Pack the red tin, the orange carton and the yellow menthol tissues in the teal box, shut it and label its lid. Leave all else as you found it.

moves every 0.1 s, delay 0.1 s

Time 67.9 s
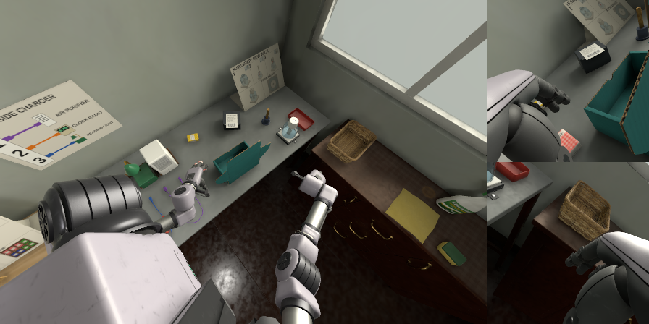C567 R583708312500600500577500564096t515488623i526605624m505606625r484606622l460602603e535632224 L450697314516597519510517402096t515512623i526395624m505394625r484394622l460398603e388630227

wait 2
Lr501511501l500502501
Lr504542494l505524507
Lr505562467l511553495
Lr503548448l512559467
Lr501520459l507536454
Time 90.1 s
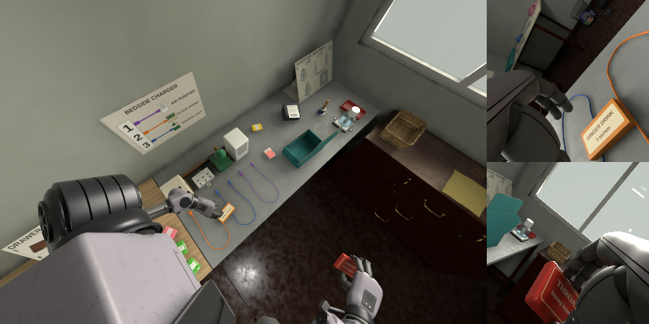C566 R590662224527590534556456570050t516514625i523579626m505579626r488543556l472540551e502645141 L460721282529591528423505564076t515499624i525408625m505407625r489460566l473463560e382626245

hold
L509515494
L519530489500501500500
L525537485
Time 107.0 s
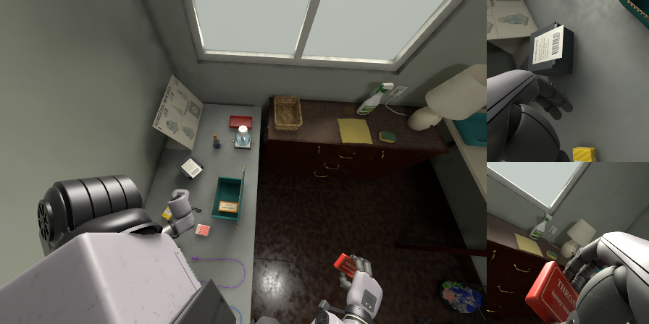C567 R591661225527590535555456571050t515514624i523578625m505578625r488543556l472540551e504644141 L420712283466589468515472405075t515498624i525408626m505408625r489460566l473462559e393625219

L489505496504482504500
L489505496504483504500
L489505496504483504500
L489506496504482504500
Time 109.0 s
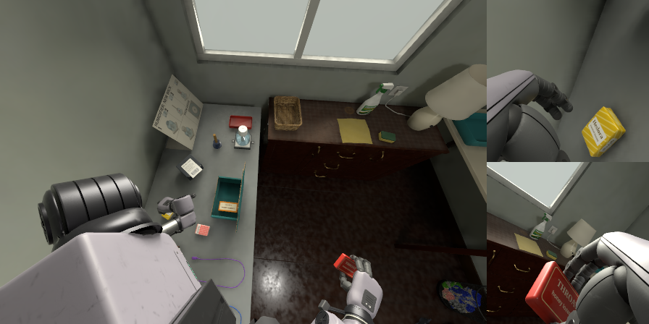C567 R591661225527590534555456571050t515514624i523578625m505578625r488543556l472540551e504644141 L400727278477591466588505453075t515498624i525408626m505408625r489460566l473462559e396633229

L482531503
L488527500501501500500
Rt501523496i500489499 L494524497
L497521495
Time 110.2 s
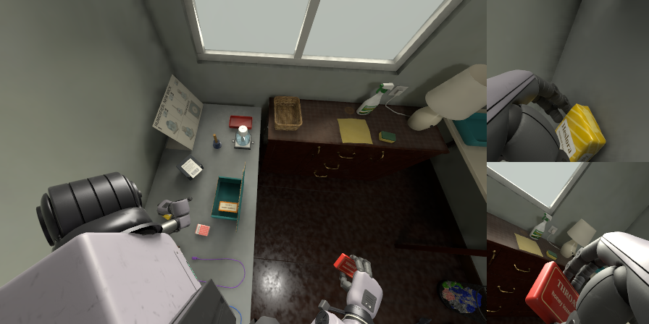C567 R591661225527590535555456571050t515514624i523578626m505579625r488543556l472540551e504644141 L390746278476591467588505452062t515492624i524414626m505415625r489460566l473462559e401638237

Lt500497500i500504500m500505500
Lt500497500i500504500m500504500
Lt500497500i500504500
hold
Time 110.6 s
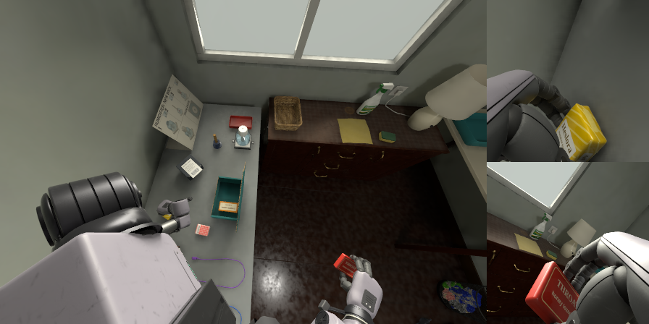C567 R591661225527590535555456571050t515514624i523578626m505579625r488543556l472540551e504644141 L390746278476591467588505452048t515486625i523422626m505423625r489460566l473462559e401638237

Lt500497500m500502500
Lt501492499i500504499m500505499r500500498l500500498
Lt501488498i500506499m500507499r500500497
Lt501491498r500500497l500500497
Lt500495500r500500497
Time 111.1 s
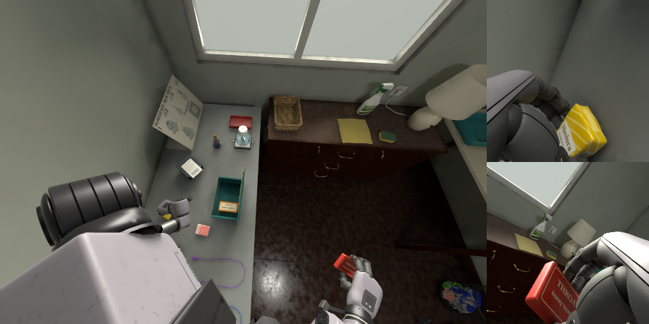C567 R591661225527590535555456571050t515514624i523578626m505579625r488543556l472540551e504644141 L390746278476591467588505452037t515479624i523426625m505427625r489460564l473462558e401638237

Lt500499500m500502500r500500497l500500498
Ll500499498
Lt500499500i500502500r500499499l500499499
Lt500499500r500499500
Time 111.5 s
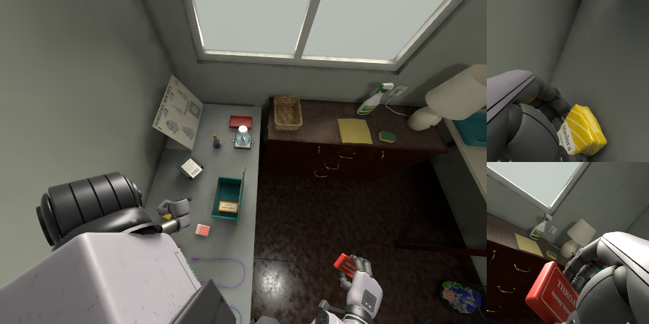C567 R591661225527590535555456571050t515514624i523578626m505579625r488543556l472540551e504644141 L390746278476591467588505452035t515478624i523428625m505429625r489460561l473462555e401638237

Lt500499500i500501500m500501500r500500502l500500502
L500497500t500499500
L500482500r500500502l500501502
L500466501500501500500t500499500r500500502l500501502
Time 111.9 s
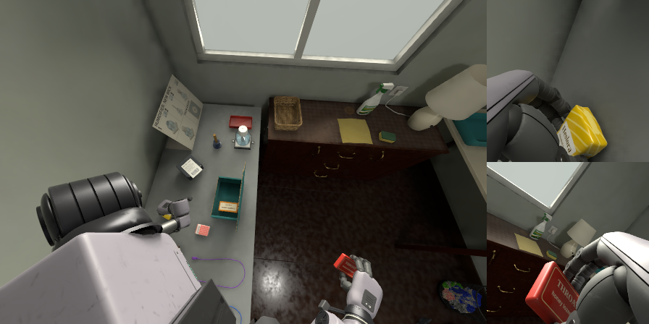C567 R591661225527590535555456571050t515514624i523578626m505579625r488543556l472540551e504644141 L390746278476591467588505452036t515480624i523428625m505429625r489460562l473461556e401638237

L501465501499504499500
L503473501499509499500
L505484501499513498500r500500501
L507492501499517497500
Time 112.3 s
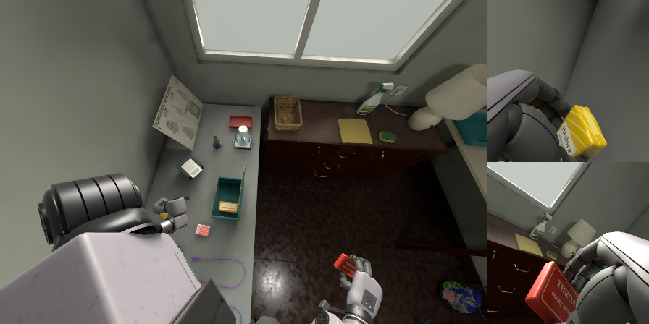C567 R591661225527590535555456571050t515514624i523578626m505579625r488543556l472540551e504644140 L391733278475591468585504447037t515481624i523428625m505429625r489460564l473462558e393632232

L509495503499518497500
L511496504499519497500
L512496504499519497500l500500501
L513496504498518498500
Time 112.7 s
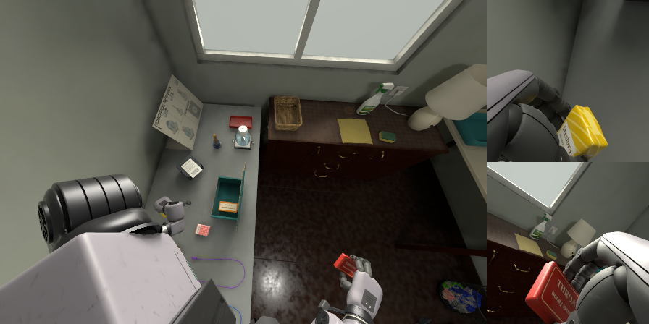C567 R591661225527590535555456571050t515514624i523578626m505579625r488543556l472540551e504644141 L394730280471592473569500427037t515481624i523428625m505429625r489460564l473462558e392628227

L515495505498518498500
L517494507498518498500
L518494507498519498500
L519495507498519498500
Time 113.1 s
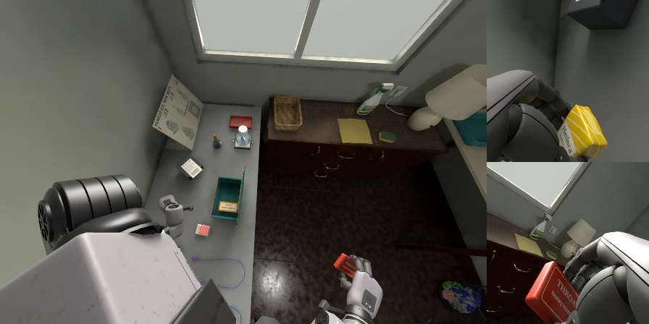C567 R591661225527590535555456571050t515514624i523578626m505579625r488543556l472540551e504644141 L400728282467592479547496412037t515481624i523428625m505429625r489460565l473462559e391626224

L521494507498518498500
L522494508497518498500
L523493509498518498500
L524493510498518499500
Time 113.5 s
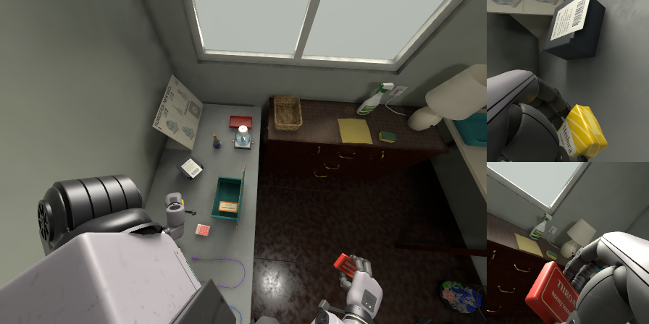C567 R591661225527590534555456571050t515514624i523578626m505579625r488543556l472540551e504644141 L409726286464592485522492403037t515481624i523428625m505429625r489460565l473462559e391626222

L525492510498518499500
L527492511498519498500
L527491511499519498500
L528491510499518499500
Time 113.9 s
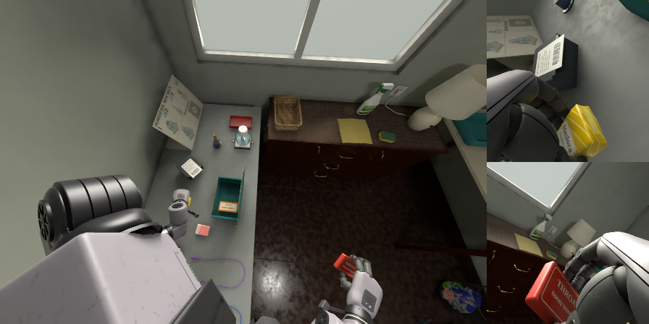C567 R591661225527590535555456571050t515514624i523578626m505579625r488543556l472540551e504644141 L419723290463592492495489401037t515481624i523428625m505429625r489460565l473462559e392626221

L529490511499518499500
L529491511499518498500
L530490511500519498500
L529491510500519498500
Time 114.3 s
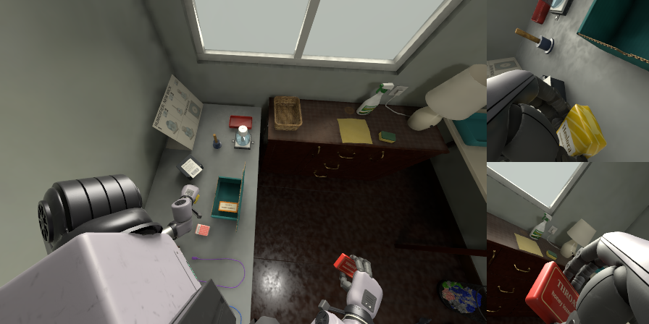C567 R591661225527590534555456571050t515514624i523578626m505579625r488543556l472540551e504644141 L431719295463593500469488406037t515481624i523428625m505429625r489460565l473462559e395628221

L529491509499519497500
L529491509499519497500
L528492508500518497500
L527493507501518497500
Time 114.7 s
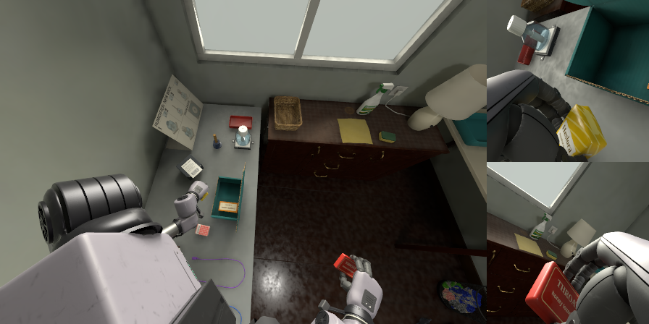C567 R591661225527590535555456571050t515514624i523578626m505579625r488543556l472540551e504644141 L443715300467594509445489417037t515481624i523428625m505429625r489460565l473462559e397630222

L525495507501518498500
L525496506501519498500
L524497505501519497500
L522499504501518497500
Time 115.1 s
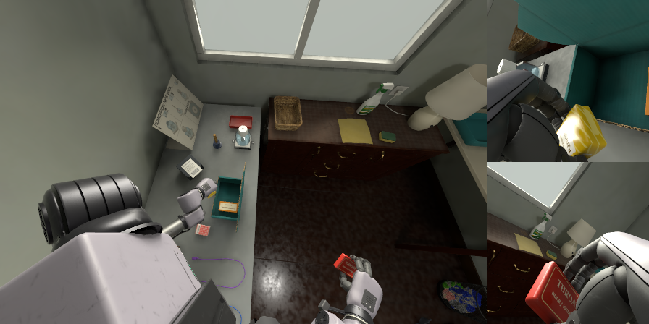C567 R591661225527590534555456571050t515514624i523578626m505579625r488543556l472540551e504644141 L454713303474595519425492435037t515481624i523428625m505429625r489460565l473462559e400632223

L520500504502518497500
L520501504502519497500
L518502504502519498500
L518503504502518498500
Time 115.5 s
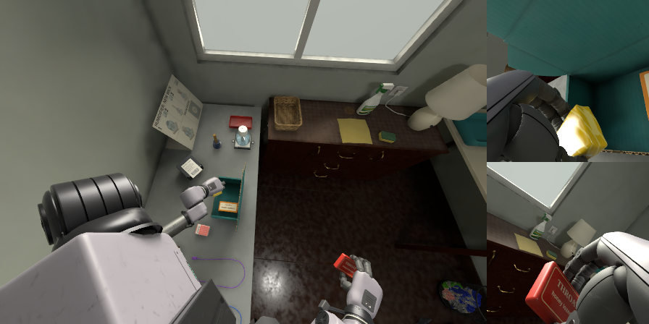C567 R591661225527590534555456571050t515514624i523578626m505579625r488543556l472540551e504644141 L463713305484595527410497457037t515481624i523428625m505429625r489460565l473462559e401634226

L517504503503518498500
L516505502503519497500
L514505502504518497500
L513504503504518497500
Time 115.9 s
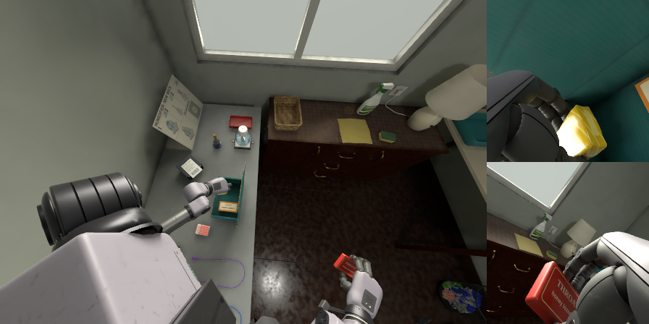C567 R591661225527590534555456571050t515514624i523578626m505579625r488543556l472540551e504644141 L471715307494594534402501482037t515481624i523428625m505429625r489460565l473462559e402637232

L513505503504518497500
L512505503504517498500
L508503502502511498500
hold
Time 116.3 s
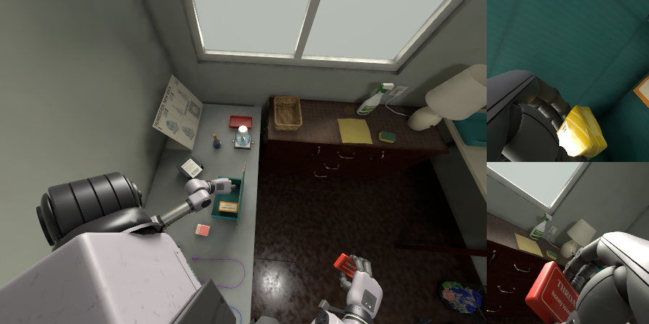C567 R591661225527590534555456571050t515514624i523578626m505579625r488543556l472540551e504644141 L477717308507591540400504507037t515481624i523428625m505429625r489460565l473462559e401638238

hold
L500500500500500500500
hold
hold
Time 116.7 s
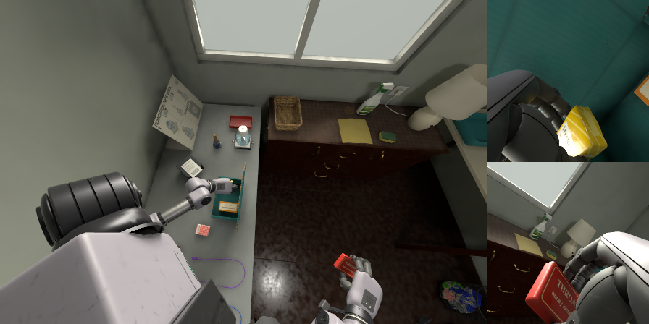C567 R591661225527590535555456571050t515514624i523578626m505579625r488543556l472540551e504644141 L478717308510591540401506511037t515481624i523428625m505429625r489460565l473462559e400639240

hold
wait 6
L504518499
Rt503523496i500489498m499488497 L509536499
L510546499
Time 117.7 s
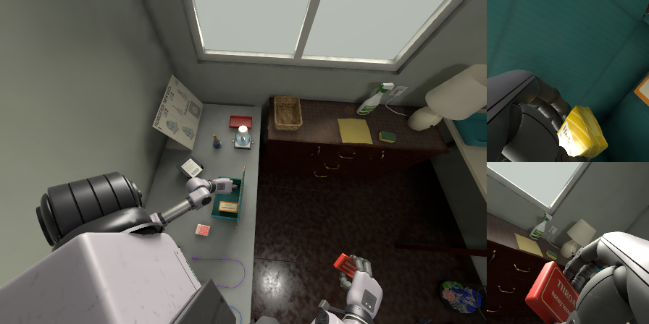C567 R591661225527590535555456571050t515514624i523578626m505579625r488543556l472540551e504644141 L478719308509591540401505511037t515481624i523428625m505429625r489460565l473462559e402639240

L507542499
L503538499
L502532499
L501526500
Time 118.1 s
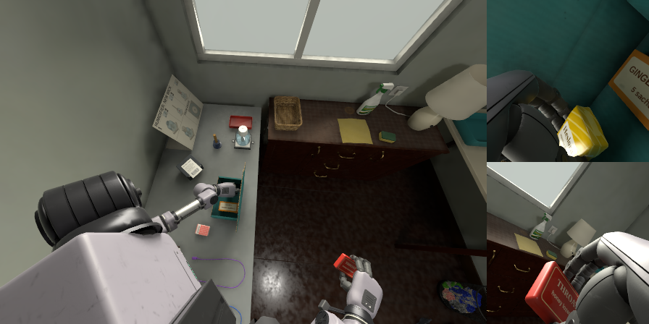C567 R591661225527590534555456571050t516514624i523578625m505578625r488543556l472540551e504644141 L481737308510591540401506511037t515481624i523428625m505429625r489460565l473462559e411645244

L500519500t500499500m500501500
L500510500t500502500i500496500m500497500r500500501
Lt500508500i501490500m500489500
Lt500512500i501486500m500485500r500500501l500500501
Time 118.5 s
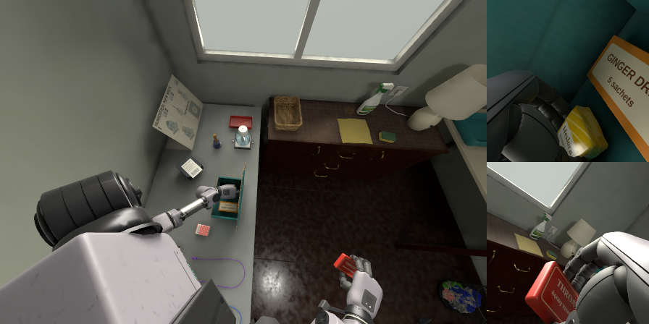C567 R591661225527590534555456571050t516514624i523578625m505578625r488543556l472540551e504644141 L481745308510591540401506511039t515482625i523427625m505428625r489460565l473462559e415646247

L499500500i501489500
hold
hold
Rt501523496i500489499m499488497
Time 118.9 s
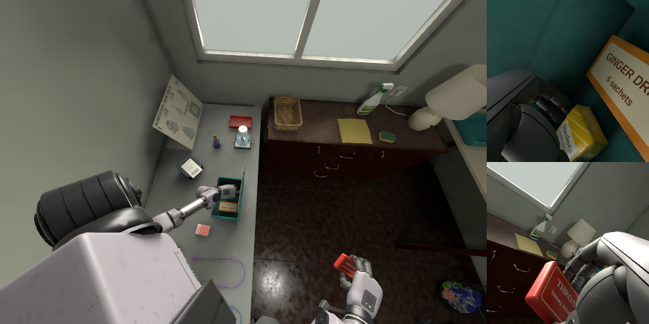C567 R591661225527590535555456571050t516514624i523578625m505578625r488543556l472540551e504644141 L481745308510591540401506511065t515493625i524413625m505413625r489460566l473462560e415646248

hold
Ri500489499m499488497
Ri500489498m499488497
hold
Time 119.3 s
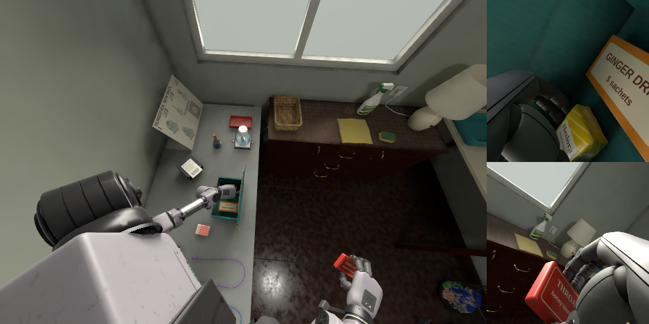C567 R591661225527590535555456571050t515514624i523578626m505578625r488543556l472540551e504644141 L481745308509591540401506511065t515493625i524413625m505413625r489460566l473462560e415646247

hold
R496499502497494498500i500489499m499488497 L500479500
R491498503494488495500i500489499m499488497 L498458500
R489498503493486494500i500489499m499488497 L494448500
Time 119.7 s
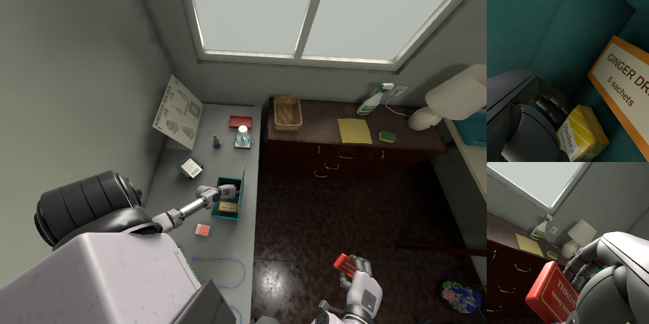C567 R590661225527590534553457573050t515514624i523578625m505578625r488543556l472540551e504644140 L481742308510591540401506511065t515493625i524413625m505413625r489460566l473462560e414646246

R489499503492486495500i500489498m499488497 L491449502500499500500
R490498504492486495500i500489498m499488497 L491450508499497499500
R490498504493485494500t501523496i500489498m499488497 L492452514498495498500
R489498505493485494500i500490499m499488497 L494453523496492495500
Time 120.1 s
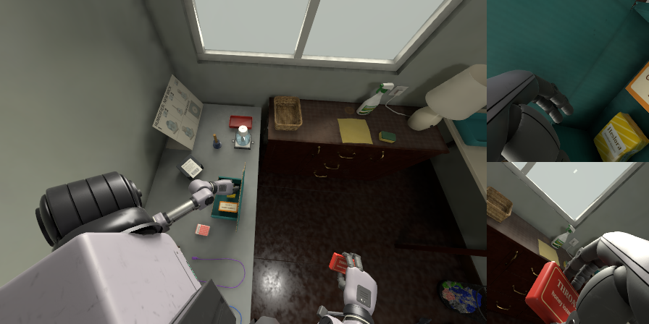C567 R586660226528591529533462586050t515514624i523578625m505578625r488543556l472540551e506644139 L478721309509591539401506509065t515493625i524413625m505413625r489460566l473462560e403640241

R489498504492485495500i500490499m499488497 L496454530494488493500
R489498505492486495500i500490499m499488497 L501454533493486492500
R489498504493486495500i500489499m499488497 L506453529493487491500
R489498504493486495500i500489499m499488497 L511452524493487490500
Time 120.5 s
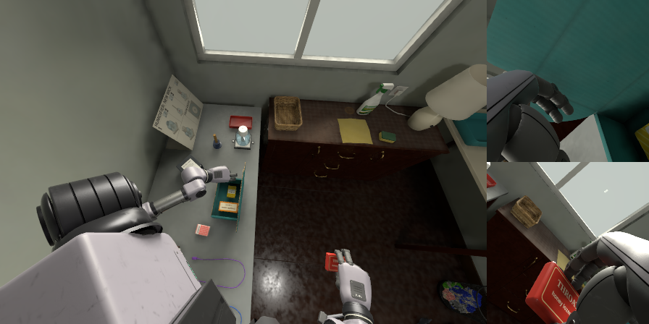C567 R581660227530592526511470595050t515514624i523578625m505579625r488543556l472540551e508645141 L477702320511593534401514493065t515493625i524413625m505413625r489460566l473462560e391635251

R491499503493486495500i500489498m499488497 L514452519494487490500
R494499502495491497500t502523496i500489498m499488497 L519452513495486490500
R498499501i500489498m499488497 L524454507496486490500
Ri500490499m499488497 L532460500495488489500
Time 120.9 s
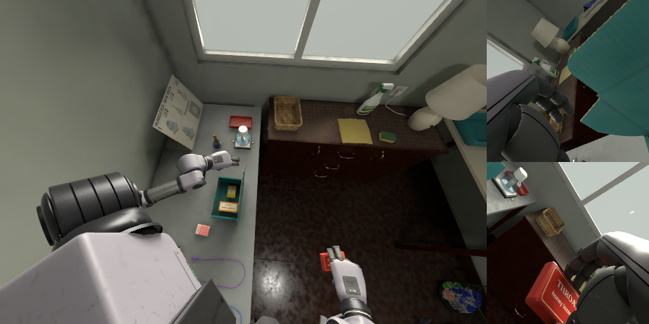C567 R578659229532592523492478597050t515514624i523578625m505578625r488543556l472540551e509646145 L482682328519594528407526473065t515493625i524413625m505413625r489460566l473462560e387632261

Ri500490499m499488497 L539464495494491487500
Ri500490499m499488497 L541467493494495486500
Ri500489498m499488497 L538468493494498487500
Ri500489498m499488497 L524480496496500492500
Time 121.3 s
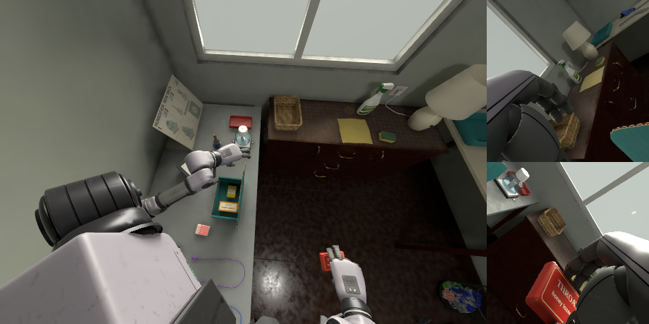C567 R578659229532592523492479597050t515514624i523578626m505579625r488543556l472540551e509647146 L498666327532592524418539459065t515493625i524413625m505413625r489460566l473462560e400641255

Ri500489498m499488497 L509492499
Ri500490499m499488497 L500499500499500499500
Ri500490499m499488497
Ri500490499m499488497
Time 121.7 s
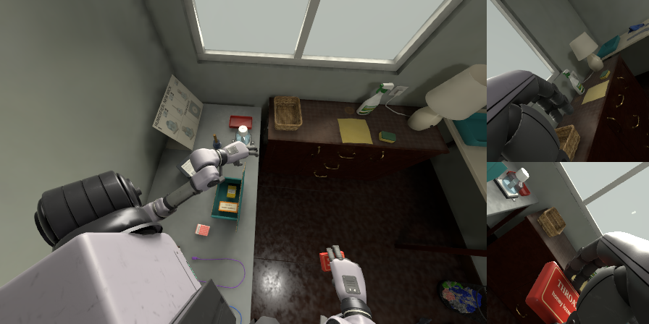C567 R577659229532592523492479597050t515514624i523578625m505578625r488543556l472540551e509647146 L504661326538590521421543457065t515493625i524413625m505413625r489460566l473462560e406644254

Ri500489499m499488497
Ri500489499m499488497 B500504498
Ri500489498m499488497 B502511494
Ri500489498m499488497 B504521489
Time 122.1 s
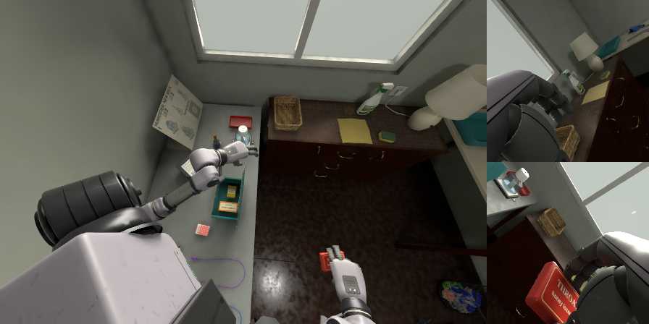C567 R577659229532592523492479597050t515514624i523578626m505579625r488543556l472540551e509647146 L504661326539590520421544457065t515493625i524413625m505413625r489460566l473462560e406644254

Ri500489498m499488497 L500500501 B506529484
Ri500490499m499488497 B507538479
Rt503523496i500490499m499488497 B508544476
Ri500490499m499488497 B510552472
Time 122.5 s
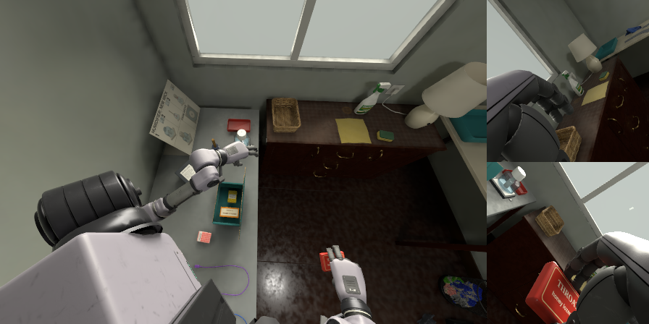C566 R573663227532592522494479598050t515514624i523578625m505578625r488543556l472540551e503650145 L502665325539590520420544459065t515493625i524413625m505413625r489460566l473462560e403647256

Ri500489498m499488497 B511557469
Ri500489498m499488497 B512563466
Rt501523496i500489498m499488497 B513567463
Ri500489499m499489497 B514569462
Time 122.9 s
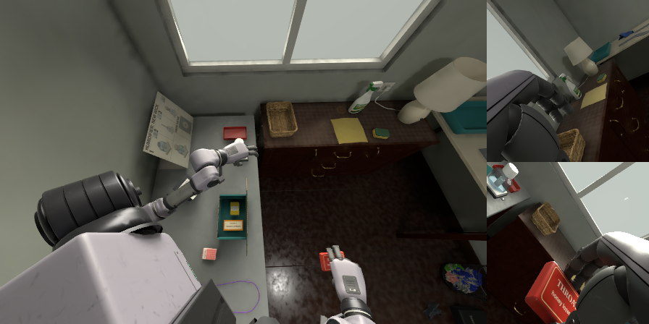C566 R575662230532592522495479598050t516514624i523578625m505578625r488543556l472540551e504649149 L504664329539590520420544459065t515493625i524413625m505413625r489460566l473462560e404647260

Ri500490499m499489497 B515570461
Ri500489499m499488497 B515572461
Ri500489498m499488497 B515572461
Ri500489498m499488497 B515572461
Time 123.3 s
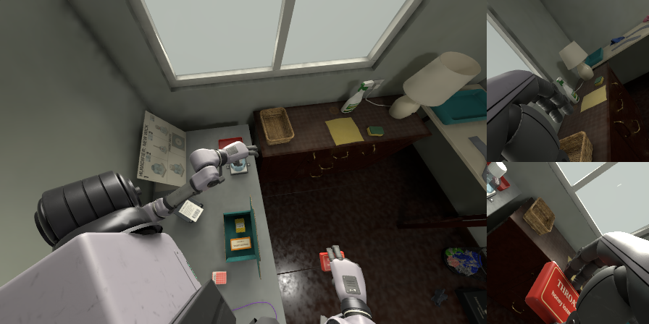C566 R574662229532592522494479598050t515514624i523578625m505578625r488543556l472540551e503649148 L503664328539590520420544459065t515493625i524413625m505413625r489460566l473462560e403646259

Ri500489498m499488497 B514569462
Ri500490499m499488497 B513567463
Ri500490499m499488497 B512562466
Ri500490499m499488497 B512557469
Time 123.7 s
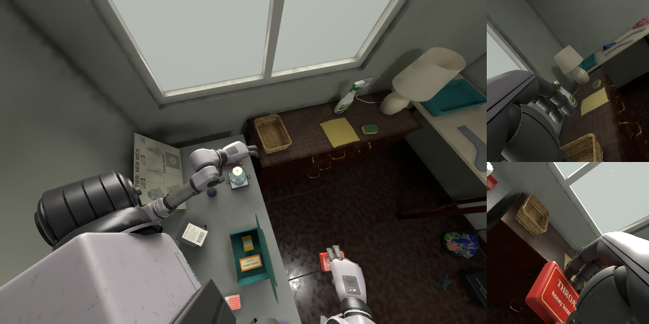C565 R576661232532592522494479597050t515514624i523578625m505578625r488543556l472540551e507648150 L505662331539590520420544458065t515493625i524413625m505413625r489460566l473462560e406645260

Ri500489499m499488497 B510550473
Ri500489499m499488497 B508543476
Ri500489498m499488497 B507536480
Ri500489498m499488497 B505528485
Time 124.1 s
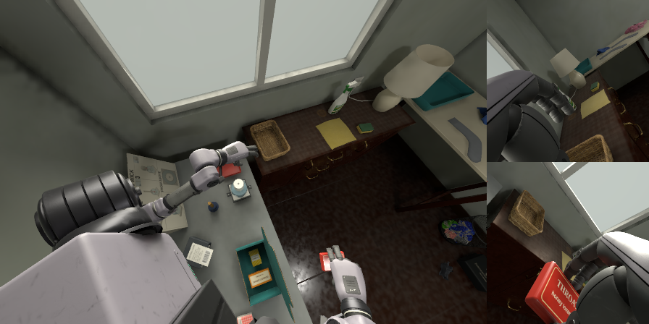C566 R578664231532592523493479597050t515514624i523578626m505578625r488543556l472540551e509651148 L505666328538590520421544458065t515493625i524413625m505413625r489460566l473462560e407649257

Ri500490498m499488497 B504520489
Ri500490499m499488497 B502511494
Ri500490499m499488497
Ri500489499m499488497
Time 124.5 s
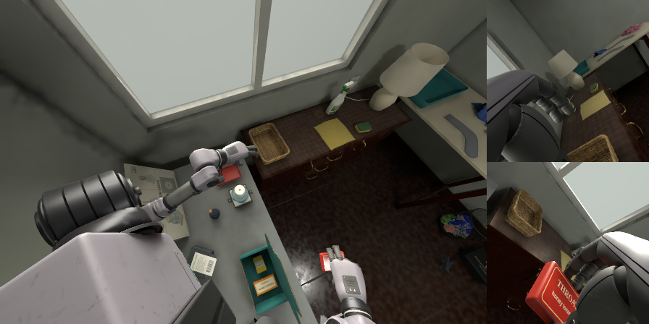C566 R579662227532592522493479597050t515514624i523578625m505578625r488543556l472540551e510649145 L507663325539590520420544458065t515493625i524413625m505413625r489460566l473462560e409646255

Ri500489499m499488497
Ri500489498m499488497
Ri500489498m499488497
Ri500490498m499488497
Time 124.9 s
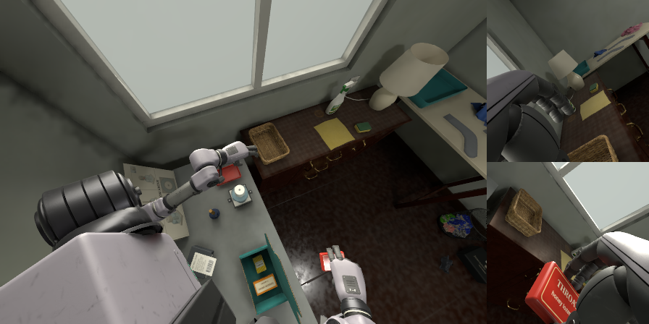C566 R579662227532592522493479597050t515514624i523578626m505578625r488543556l472540551e510649145 L507663325539590520420544458065t515493625i524413625m505413625r489460566l473462560e409646254

Ri500490499m499488497
Ri500490499m499488497
Ri500490499m499488497
Ri500489499m499488497
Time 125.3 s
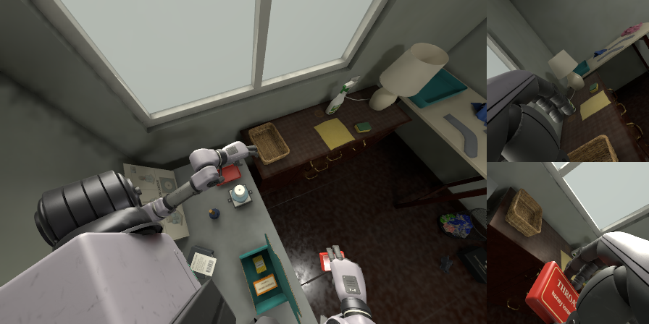C566 R579662227532592522493479597050t515514624i523578625m505578625r488543556l472540551e510649145 L507663325539590520420544458065t515493625i524413625m505413625r489460566l473462560e409646254

R500501498499500500500i500489499m499488497
R503512486494500501500i500489498m499488497
R507525471487501501500i500489498m499488497
R510533461483501502500i500490498m499488497
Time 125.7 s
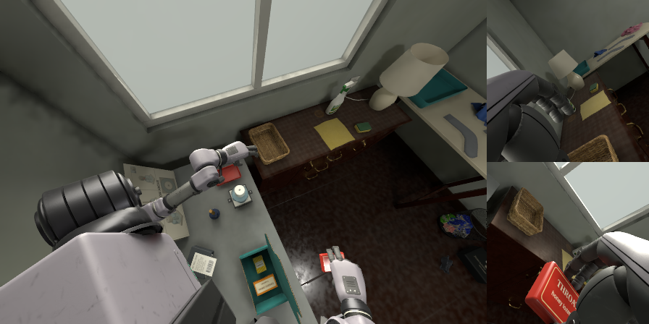C566 R580663225532593520493482598050t515514624i523578626m505578625r488543556l472540551e511648143 L507663325539590520420544458065t515493625i524413625m505413625r489460566l473462560e409646254

R510533461482501502500i500490499m499488497
R509531460483501502500i500490499m499488497
R508529459483500501500i500490499m499488497
R507527456483500501500i500489499m499488497
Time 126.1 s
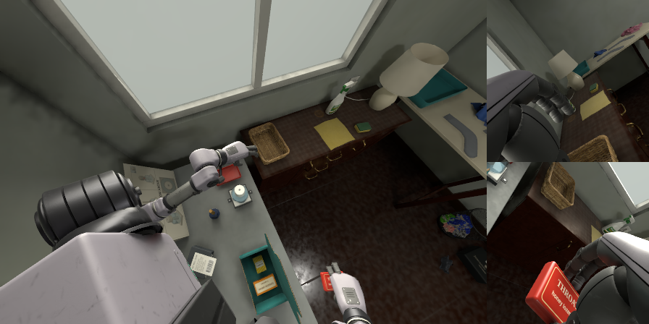C566 R584677208529596496495506600050t515514624i523578625m505578625r488543556l472540551e516643131 L507663325539590520420544458065t515493625i524413625m505413625r489460566l473462560e409646254

R506526455483500502500i500489499m499488497
R504525453483499502500i500489498m499488497
R503523452484498502500i500489498m499488497
R501521452485498502500i501490498m499488497
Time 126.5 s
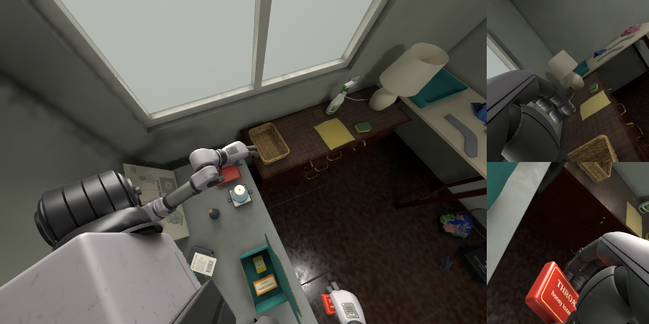C566 R586688188527593474494529595050t515514624i523578626m505578625r488543556l472540551e521637121 L507663325539590520420544458065t515493625i524413625m505413625r489460566l473462560e409646255

R499520451485498503500i501490499m499488497
R496519451486497504500i501490499m499488497
R493518451487495504500i501489499m499488497
R489517451488494505500i500489499m499488497
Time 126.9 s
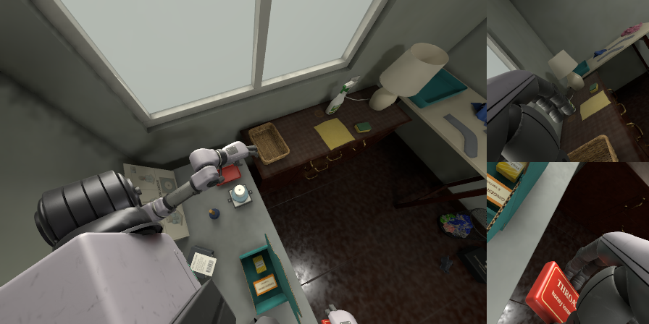C566 R585696168524586456489548587050t515514624i523578625m505578625r488543556l472540551e525628111 L507663325539590520420544458065t515493625i524413625m505413625r489460566l473462560e409646255

R484517453490493506500i501489499m499488497
R478516454492491508500i501489498m499488497
R473515459495490509500i501489498m499488497
R464514466499489510500i501490498m499488497
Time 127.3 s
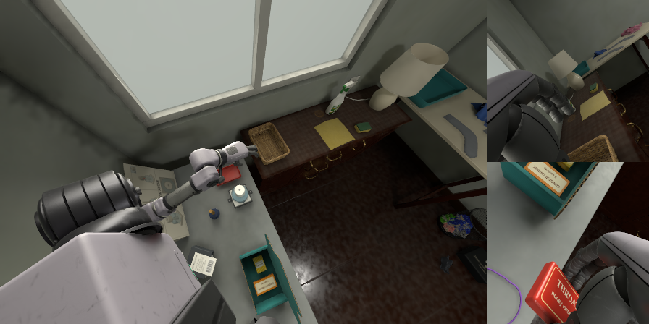C566 R579703147522581446476558577050t515514624i523578626m505578625r488543556l472540551e527617102 L507663325539590520420544458065t515493625i524413625m505413625r489460566l473462560e409646255

R457513474503489511500i501490499m499488497
R454511486508489510500i501490499m499488497
R454509497512490508500i501489499m499488497
R454508508514492506500i501489499m499488497
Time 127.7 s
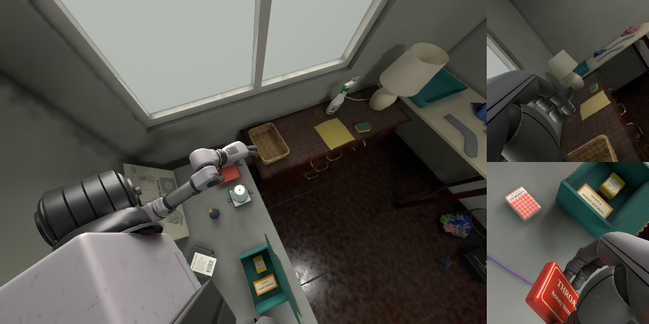C566 R562709137519586452455551574050t515514624i523578625m505578625r488543556l472540551e525606095 L507663325539590520420544458065t515493625i524413625m505413625r489460566l473462560e409646255

R456508517516495504500i501489499m499488497
R462508525518497502500i501489498m499488497
R466507530518499499500i501489498m499488497
R471508535518502497500i501490498m499488497
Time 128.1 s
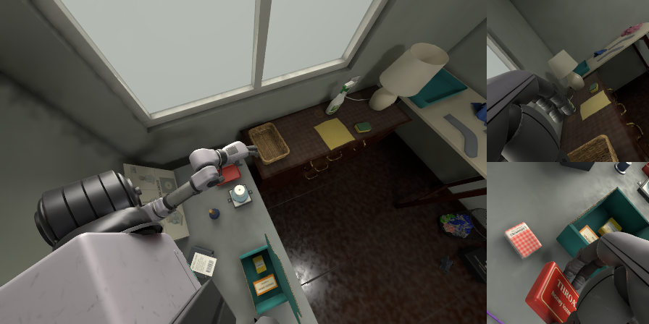C566 R544713143517595474446531578050t515514624i523578625m505578625r488543556l472540551e514604094 L507663325539590520420544458065t515493625i524413625m505413625r489460566l473462560e409646254

R474508539517504496500i501490499m499488497
R480508543517505494500i501490499m499488497
R482508546516506494500i501490499m499488497
R485508549515507494500i501489499m499488497
